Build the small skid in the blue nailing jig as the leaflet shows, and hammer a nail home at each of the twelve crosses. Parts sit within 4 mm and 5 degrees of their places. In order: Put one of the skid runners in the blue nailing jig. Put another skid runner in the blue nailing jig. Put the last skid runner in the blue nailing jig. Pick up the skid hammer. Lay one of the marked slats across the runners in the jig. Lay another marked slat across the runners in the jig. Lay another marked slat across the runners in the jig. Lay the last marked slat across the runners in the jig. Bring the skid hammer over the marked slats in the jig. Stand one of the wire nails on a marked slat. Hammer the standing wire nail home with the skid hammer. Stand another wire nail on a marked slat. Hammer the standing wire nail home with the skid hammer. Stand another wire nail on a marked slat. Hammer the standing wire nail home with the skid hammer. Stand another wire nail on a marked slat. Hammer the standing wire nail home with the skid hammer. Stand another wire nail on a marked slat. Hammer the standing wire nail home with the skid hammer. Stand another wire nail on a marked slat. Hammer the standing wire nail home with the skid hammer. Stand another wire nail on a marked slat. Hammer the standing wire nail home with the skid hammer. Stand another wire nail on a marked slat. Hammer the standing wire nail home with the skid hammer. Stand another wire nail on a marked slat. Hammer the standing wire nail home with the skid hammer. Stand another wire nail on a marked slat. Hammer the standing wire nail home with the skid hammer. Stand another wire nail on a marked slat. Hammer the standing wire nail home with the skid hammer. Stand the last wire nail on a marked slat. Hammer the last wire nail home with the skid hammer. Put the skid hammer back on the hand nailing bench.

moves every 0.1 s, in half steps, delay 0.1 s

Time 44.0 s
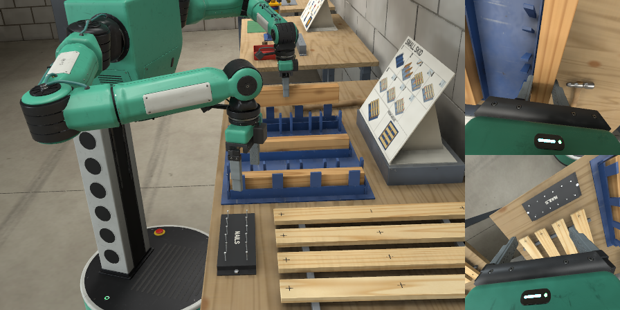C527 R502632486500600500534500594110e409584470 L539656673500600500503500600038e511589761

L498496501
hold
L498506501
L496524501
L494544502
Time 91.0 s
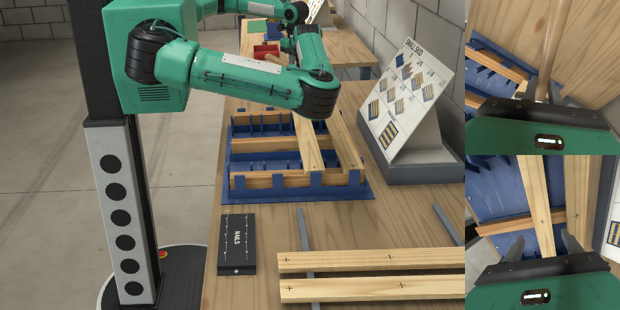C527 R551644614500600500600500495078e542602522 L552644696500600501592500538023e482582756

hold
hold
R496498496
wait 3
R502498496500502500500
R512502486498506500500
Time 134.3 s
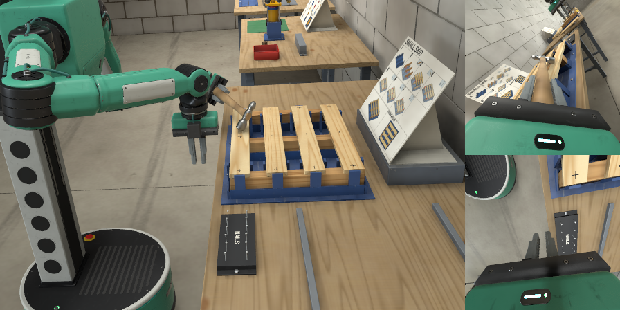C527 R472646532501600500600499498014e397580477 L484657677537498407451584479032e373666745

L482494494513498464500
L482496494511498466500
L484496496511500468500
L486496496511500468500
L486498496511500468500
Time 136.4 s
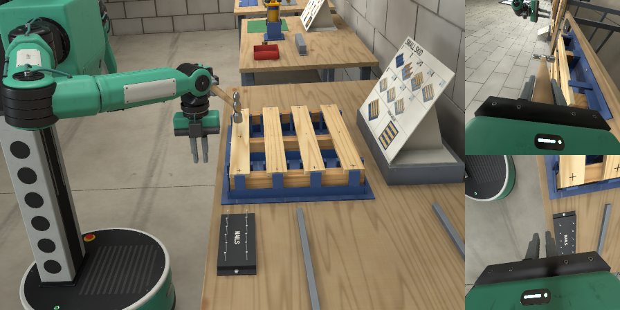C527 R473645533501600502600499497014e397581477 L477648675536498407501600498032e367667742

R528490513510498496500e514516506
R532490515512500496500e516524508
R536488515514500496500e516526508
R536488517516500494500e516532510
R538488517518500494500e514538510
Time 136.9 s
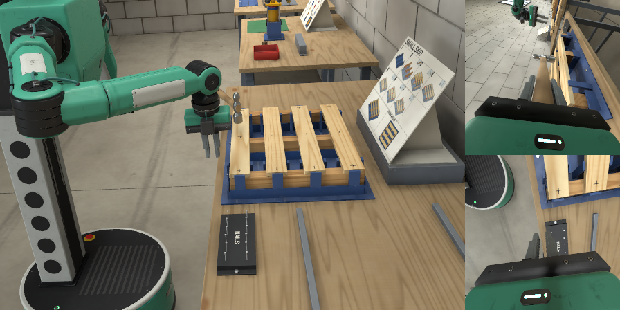C527 R482643536504599512600496498014e401586479 L477648675536498407501600498032e367667742

R540490513520502493500e514542512
R542490511522504493500e514546514
R542490507524506491500e510548514
R538492501526506491500e504554514
R536494493526508493500e498558514
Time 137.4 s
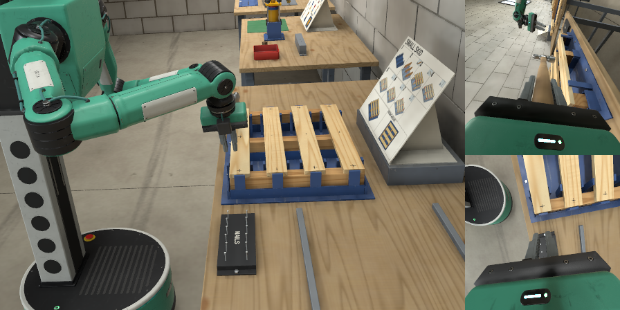C527 R493641539511595531599491494014e403597482 L477648675536498407501600498032e367667742

R534498485528510493500e496560516
R529504475530512493500e488562516
R523508465530514493500e482564516
R517512454530518493500e476564517
R510518444528520493500e472562517
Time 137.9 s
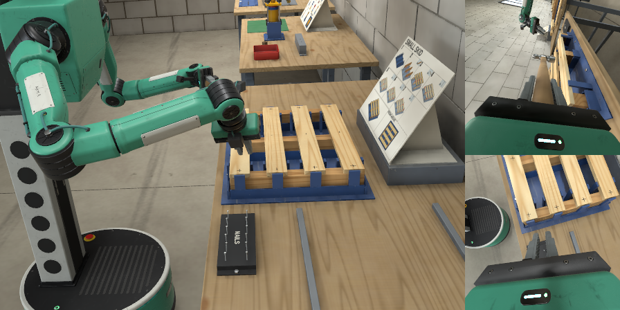C527 R502641533520582554598488482014e401613486 L477648675536498407501600498032e367667742

R502524436526520493500e468558517
R494530428526522493500e462556517
R486534420526524495500e458552517
R476536417522524495500e458548515
R470538417520524495500e456544515
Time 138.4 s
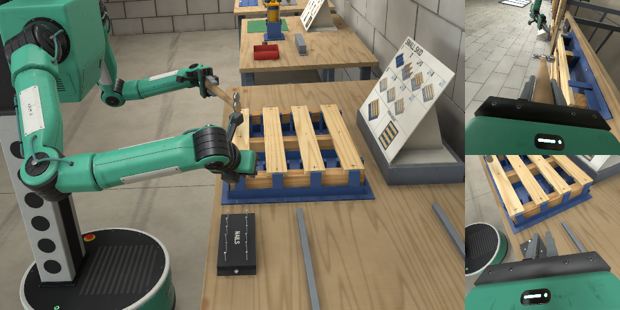C527 R503649514537564567591490459014e391628490 L477648674536498407501600498032e367667742

R464540417518524496500e456538515
R458540419516524498500e456532513
R454538423514522498500e458528511
R454534431512520498500e462524511
R456530439508518498500e466518511
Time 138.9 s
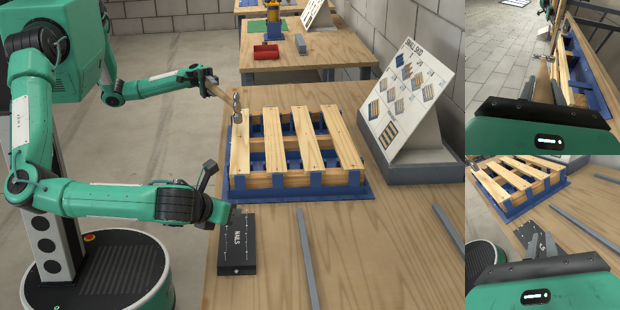C527 R492660491554551567579496439014e378638493 L477648674536498407501600498032e367668742

R459526447506516500500e470514509
R463520457506514500500e476512507
R469514467504510498500
R477510479502508498500
R488504488
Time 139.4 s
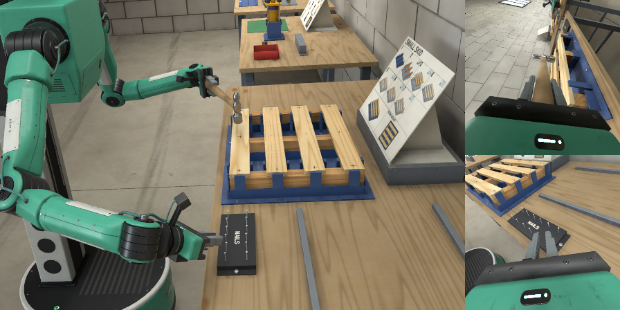C527 R482667477564546562570500428014e370642495 L477648674536498407501600498032e367668742

hold
hold
hold
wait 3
R498496504
hold
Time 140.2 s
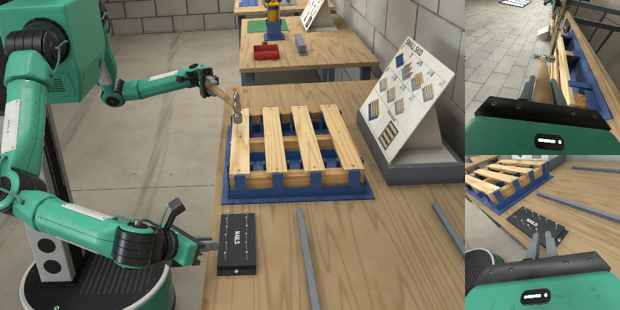C527 R481668475565545561569500427014e368642495 L477648674536498407501600498032e367668742

R496496502
hold
hold
R506516504
R512534506500500502500
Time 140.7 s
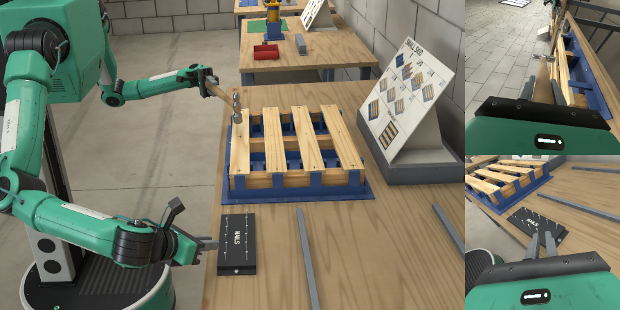C527 R481668475565545561569500427014e368642495 L477648674536498407501600498032e367668742

R512540506
R506536504
R500520502
R498504502
hold
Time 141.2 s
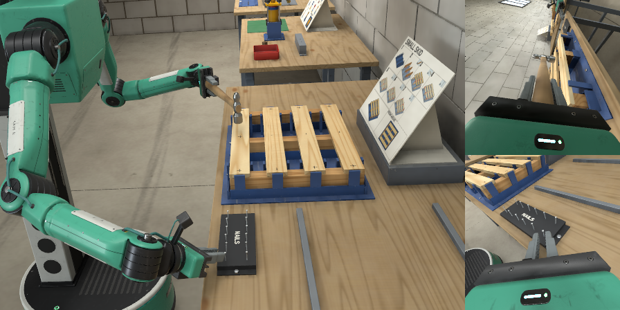C527 R483677476564546561569501427014e372644497 L477648674536498407501600498032e367668742

hold
R504506508
R512514514500500498500
R510516512
R504512508
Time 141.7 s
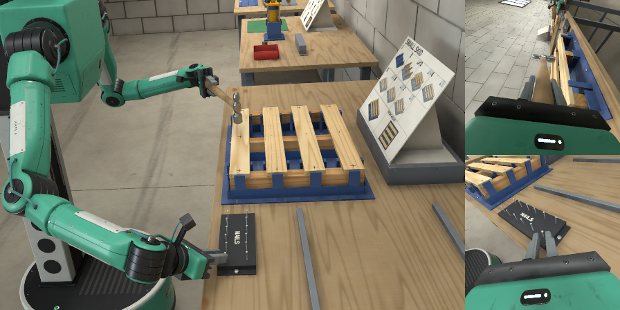C527 R485680478565545561569500427014e374645498 L477648674536498407501600498032e367668742

R500506502
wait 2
R498496502
hold
R500498502
R502500502
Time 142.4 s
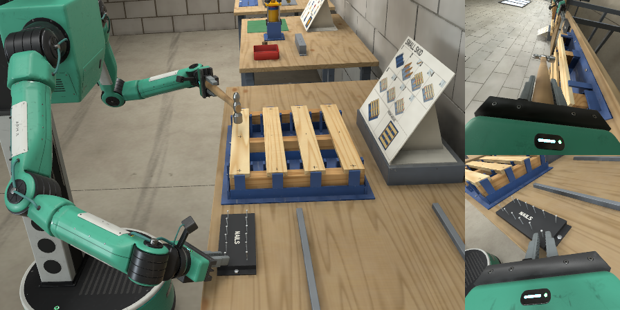C527 R486681478565545561569500427014e375646499 L477648674536498407501600498032e367668742

hold
hold
R502498502
R504498504
hold
hold
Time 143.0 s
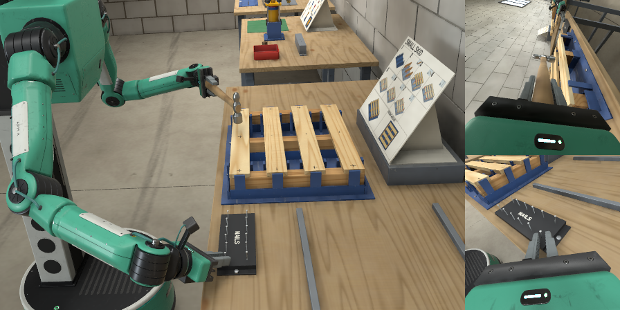C527 R487682478565545561569500427014e376646499 L477648674536498407501600498032e367668742

hold
R500498504
hold
R500498504
R500498504
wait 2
R498498504
R496498504
R496498502
hold
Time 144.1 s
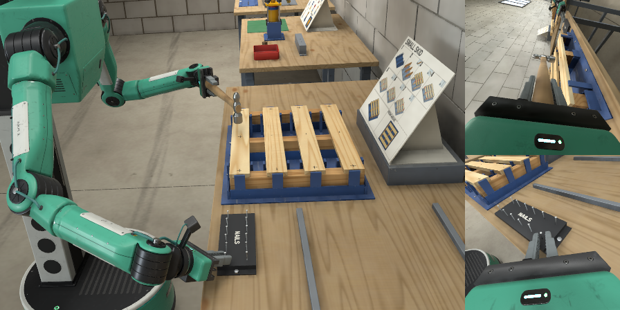C527 R487682479565545561569500427013e376646499 L477648674536498407501600498032e367668742

hold
R496498500
R494498500
hold
R494498500
hold
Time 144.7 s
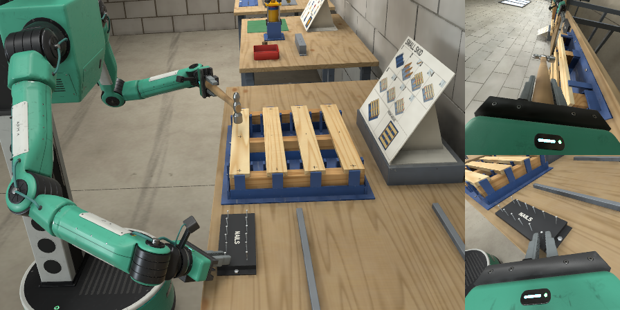C527 R487682479565545561568500427013e375646499 L477648675536498407501600498032e367668742

hold
hold
R496498498
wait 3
R498498498
R500498498
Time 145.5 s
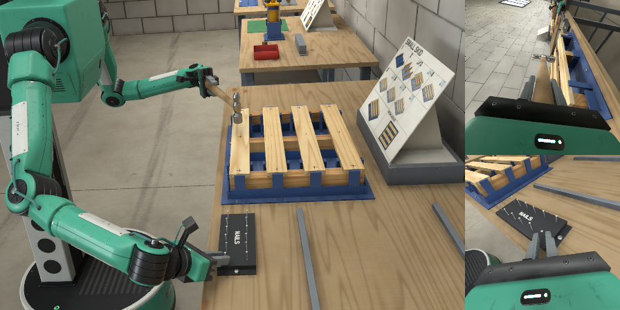C527 R486682478565545561569500427014e375646499 L477648675536498407501600498032e367668742

R500498498
hold
hold
hold
R498496500
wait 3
R500496504
hold
